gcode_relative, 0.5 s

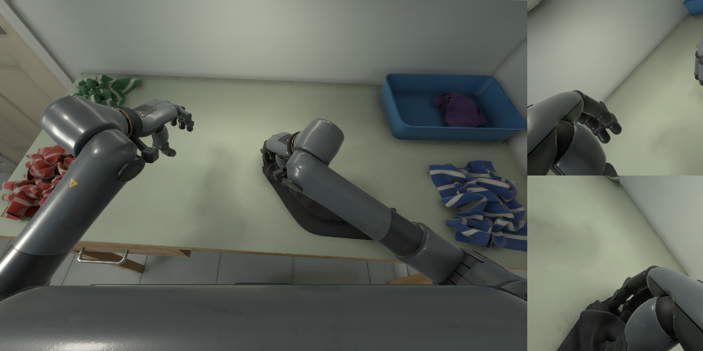R 462 -38 818, -3 -3 -100, 83 55 -4, 37, tips 16 23 124, 27 81 125, 6 73 125, -13 56 121. L 467 198 932, 15 -6 -99, -93 34 -16, 54, tips 17 -11 123, 27 -82 125, 6 -82 124, -16 -82 121. Base. Head 0 60. Camera 116 0 1370, 50 0 -87, 0 -100 0

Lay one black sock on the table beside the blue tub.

T1 G91 G1 X0.0 Y0.0 Z0.0 A0.0 B0.0 C0.0 S19.2
T1 M100 (thumb) 0.0 4.1 -0.1
T1 M100 (middle) 0.0 3.5 0.3
T1 M100 (ring) 0.5 -6.0 0.2
T2 G91 G1 X0.0 Y0.0 Z0.0 A0.0 B0.0 C0.0 S54.2
